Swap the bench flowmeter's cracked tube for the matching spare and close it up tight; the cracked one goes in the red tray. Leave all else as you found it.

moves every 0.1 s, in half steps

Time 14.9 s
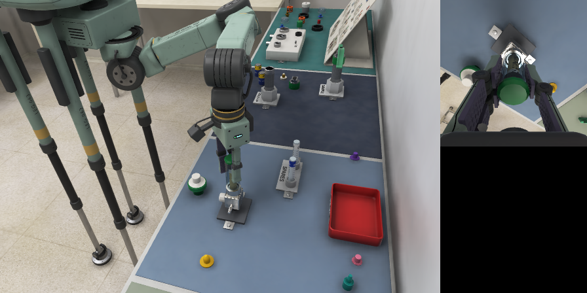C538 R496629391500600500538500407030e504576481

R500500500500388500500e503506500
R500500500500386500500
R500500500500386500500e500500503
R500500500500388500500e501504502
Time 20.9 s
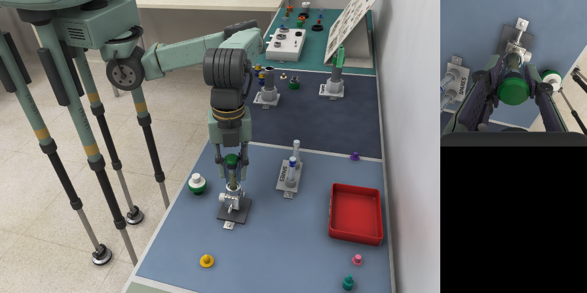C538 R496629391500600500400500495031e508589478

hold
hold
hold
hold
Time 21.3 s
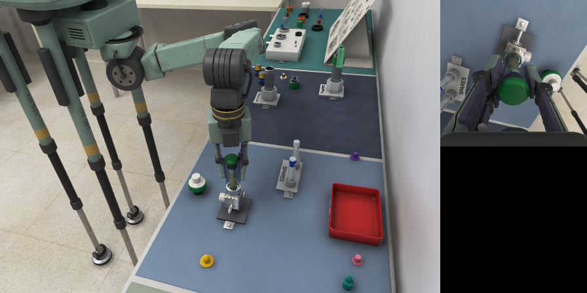C538 R496629391500600500400500495030e508589478

R500500500500456500500
R500500500500412500500e495474506
R500500500500390500500
R500500500500386500500
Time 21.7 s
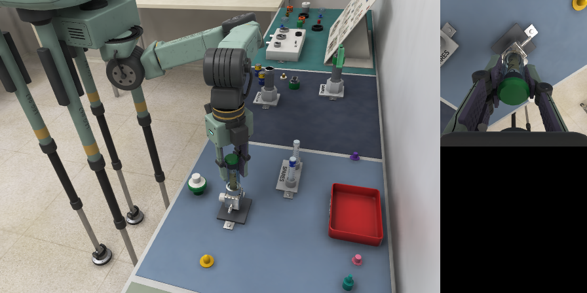C538 R496629391500600500420500440030e507585479

R500500500500386500500
R500500500500388500500
R500500500500386500500
R500500500500388500500
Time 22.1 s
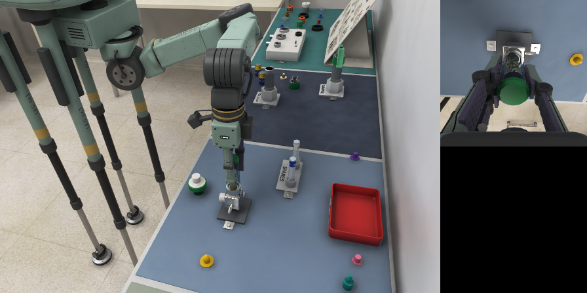C538 R496629391500600500487500401030e505580480

R500500500500386500500
R500500500500388500500e497490502
R500498500500388500500
R500498500500388500500e497494502
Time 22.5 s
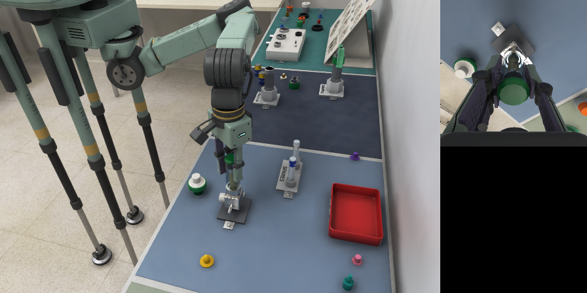C538 R496629391500600500554500416030e504576481

R500500500500388500500e501506502
R500498500500388500500
R500498500500386500500e501500502
R500500500500386500500e501502502
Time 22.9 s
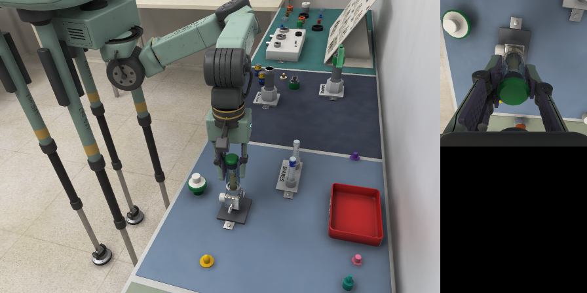C538 R496629391500600500600500490030e504576481

R500500500500386500500e501500502
R500500500500386500500e501504502
R500500500500386500500
R498500501500388500500e500500503
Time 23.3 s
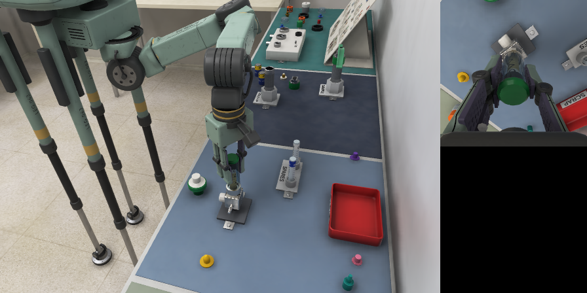C538 R496628391500600500576500565030e504576481

R498500501500386500500e501502502
R498500501500386500500e501502502
R498500501500386500500e503506500
R500500500500386500500
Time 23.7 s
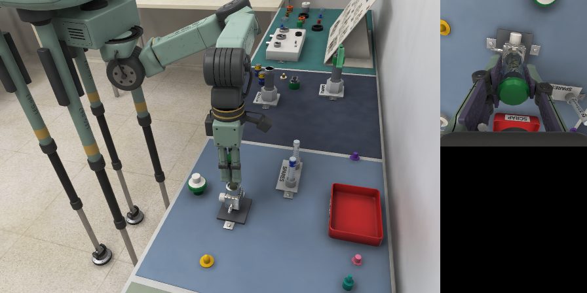C538 R496628391500600500516500599030e504576481

R498500501500388500500e500500500
R498500501500386500500e501502502
R498500501500386500500
R498500501500392500500
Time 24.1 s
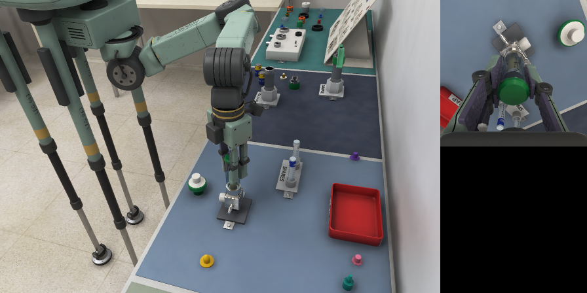C538 R496628391500600500433500574030e504575481

R500500500500420500500
R500500500500450500510
R500500500500476500500
hold
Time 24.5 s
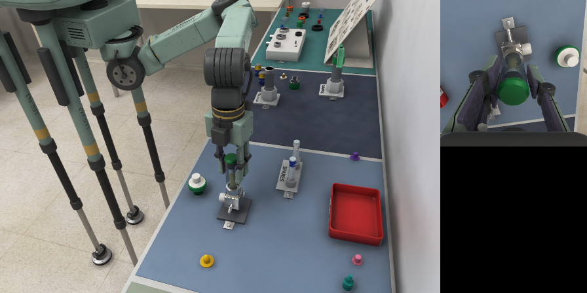C538 R496628391500600500413500549039e502571481

hold
R500498500500508500500
R500500500500544500500
R500500500500584500500e513532498
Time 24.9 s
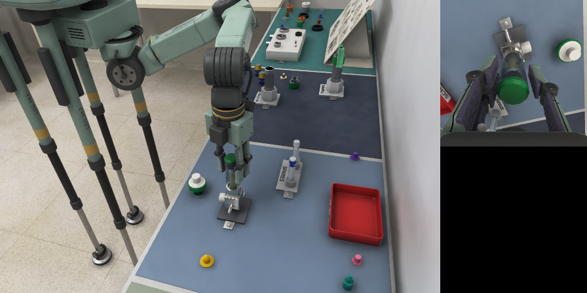C538 R496628391500600500424500565040e502572481

R500500500500608500500
R500500500500612500500
R500500500500612500500
R500500500500616500500
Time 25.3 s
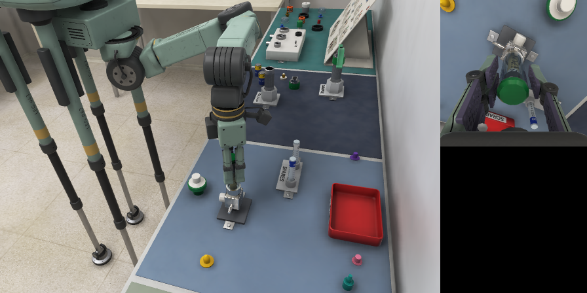C538 R496628391500600500493500600040e505579481

R500502500500612500500
R500500500500614500500
R500500500500614500500e509532491
R500500500500614500500e503514498
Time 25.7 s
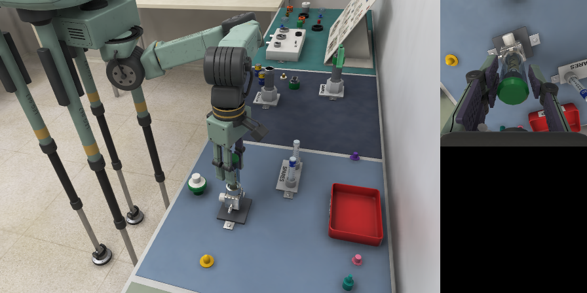C538 R496628391499600500568500574040e507585479

R500502500500612500500e500500500
R500500500499610498500
R500500500500614500500e502508496
R502500499500614500500e498494501
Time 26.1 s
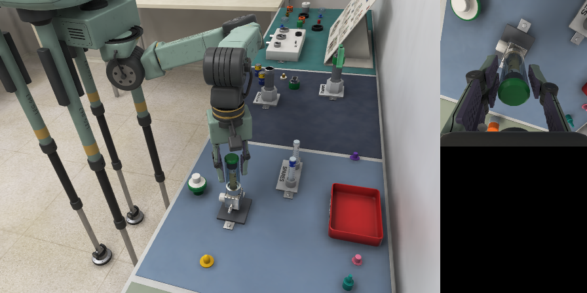C538 R496628391500600500600500503040e507586479

R502500499500616500500
R500498500500614500500
R499500498500614500500e498496501
R500500500500614500500
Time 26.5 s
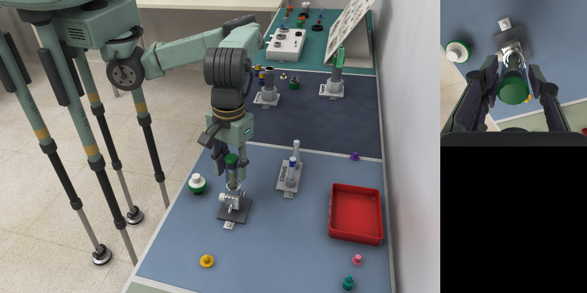C538 R496628391500600500572500431040e507586479

R500500500500614500500e501502502
R500502500500614500500e500494503
R500500500500614500500
R498498501500612500500
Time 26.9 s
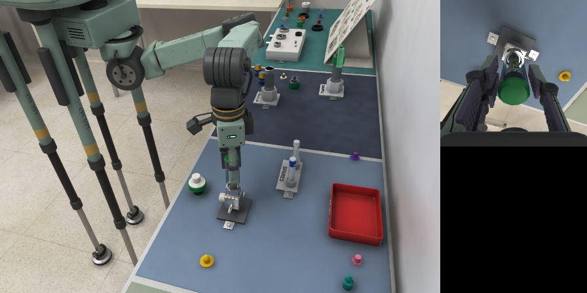C538 R496628391500600500500500400040e507585479

R499500498500612500500e500500500
R500502500500614500500e497488502
R500500500500612500500
R500500500500614500500
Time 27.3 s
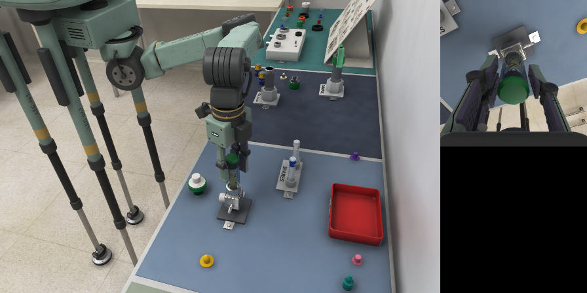C538 R496628391500600500428500431040e507586479

R500500500500612500500e500498503
R498500501500610500500e498490504
R498498501500580500500
R500500500500550500500
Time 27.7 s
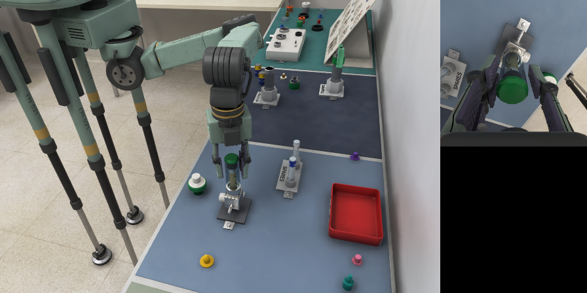C538 R496628391500600500401500490040e507586479

R502502499500524500500
R500500500
hold
R500500500500500500480
hold
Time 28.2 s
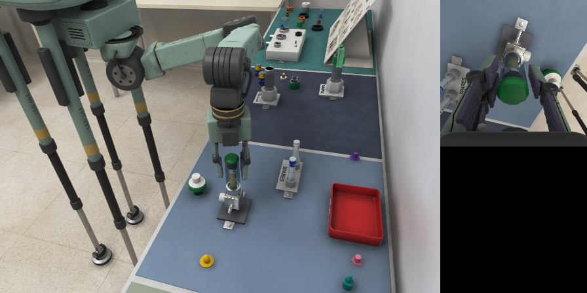C538 R496628391500600500400500496040e507587479

hold
hold
hold
hold
